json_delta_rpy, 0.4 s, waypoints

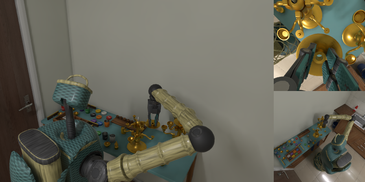R 561 -157 305, 0 0 -100, 68 -73 0, 25. Camera -463 -869 1174, 68 57 -46, 66 -75 4

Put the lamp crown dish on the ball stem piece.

{"arm": {"position": {"x": 63.2, "y": 150.4, "z": 26.9}, "rotation": {"roll": 0.2, "pitch": -0.1, "yaw": 3.8}, "grip": 0.00}}
